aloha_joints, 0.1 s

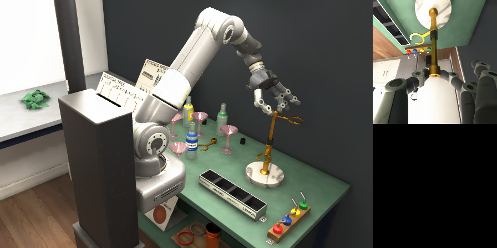R joints 7 38 22 82 -83 104 10, 648 -89 331, -11 -65 -75, 97 -23 6, 21, tips 0 -24 174, 30 95 176, 0 21 177, -30 103 173. Torso joints 832. Base. Camera -441 -671 879, 63 62 -47, 72 -70 3
[0.114, 0.656, 0.386, 1.429, -1.452, 1.824, 0.170, 0.14, 0.000, -0.024, 0.174, 0.030, 0.095, 0.176, 0.000, 0.021, 0.177, -0.030, 0.103, 0.173, 0.832, 0.000, 0.000, 0.000]

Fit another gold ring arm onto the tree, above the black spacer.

[0.114, 0.672, 0.387, 1.437, -1.451, 1.803, 0.197, 0.04, 0.000, 0.000, 0.164, 0.030, 0.095, 0.176, 0.000, -0.017, 0.158, -0.030, 0.108, 0.170, 0.832, 0.000, 0.000, 0.000]
